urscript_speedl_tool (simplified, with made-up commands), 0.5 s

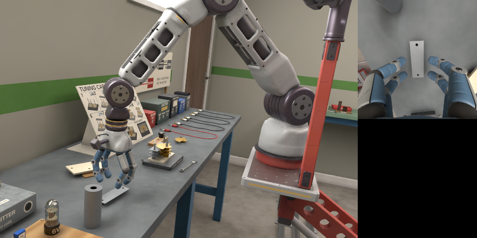R -153 381 827, -1 100 0, -89 -1 46, 46, tips 19 -31 147, 18 31 146, -18 31 146, -18 -31 147. Base. Camera 442, 2 22 97, 100 -9 0

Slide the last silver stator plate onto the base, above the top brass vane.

speedl(in_tool([0.008, -0.002, 0.003, 0.00, 0.00, 0.00]), a=5)
rq_move(161)
set_thumb([0.000, 0.000, 0.000])
set_index([0.000, 0.000, 0.000])
set_middle([0.000, 0.000, 0.000])
set_ring([0.000, 0.000, 0.000])
set_base([0.000, 0.000, 0.000])
